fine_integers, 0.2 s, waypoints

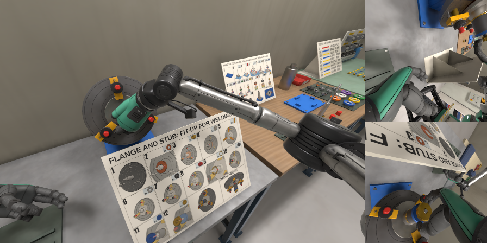R 521 80 254, 85 33 -41, -53 62 -58, 53, tips 16 13 124, 24 80 126, 7 81 125, -10 42 56, -22 41 51. L 324 276 163, -48 -88 7, -46 31 83, 75, tips 15 -2 124, 23 -92 126, 6 -91 125, -10 -40 66, -22 -39 60. Base. Head -10 36. Camera 104 -15 544, 77 -14 -62, -17 -99 1
52078,7967,25357,-10196,17238,-2074,5262,1605,1306,12431,2354,8014,12558,668,8122,12537,-1029,4239,5633,-2202,4065,5145,32397,27557,16330,12906,-7762,670,7463,1510,-191,12436,2342,-9158,12576,640,-9149,12519,-1001,-3989,6595,-2168,-3872,5984,0,0,0,-1681,6286

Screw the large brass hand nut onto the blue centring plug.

51952,8007,25473,-14445,14487,-5230,6008,1566,1044,12426,2354,8498,12554,666,8417,12537,-1030,4097,6137,-2097,3907,5604,32373,27576,16342,12907,-7764,674,7483,1523,-248,12425,2337,-9148,12578,642,-9155,12518,-1003,-3996,6605,-2128,-3917,5946,0,0,0,-1679,6286
